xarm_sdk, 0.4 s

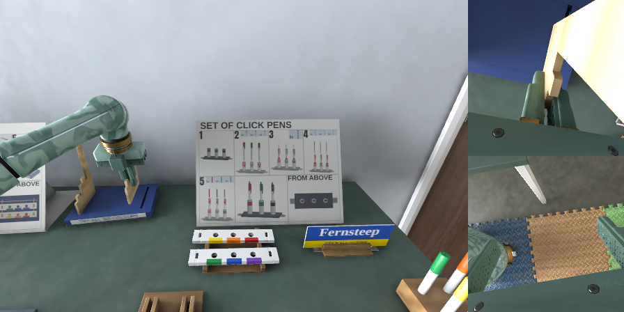R 421 -437 141, 35 24 -91, 57 -82 1, 110. L 546 550 112, 13 11 -99, 61 -79 -1, 5. Base. Head 28 27. Camera 230 44 456, 78 43 -45, 48 -88 0
right.set_servo_cartesian([421.2, -436.9, 141.0, 179.7, -24.9, 35.1])
right.set_gripper_position(850)
left.set_servo_cartesian([545.6, 550.2, 112.2, -179.5, -9.7, 37.9])
left.set_gripper_position(42)
base.move(0.0, 0.0, 0.0)
head.move(28.5, 26.8)

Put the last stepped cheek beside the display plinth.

right.set_servo_cartesian([421.1, -436.9, 141.1, 179.7, -24.9, 35.1])
left.set_servo_cartesian([579.1, 556.5, 81.4, -179.6, -10.3, 38.3])
left.set_gripper_position(3)
base.move(0.2, -0.1, 0.0)
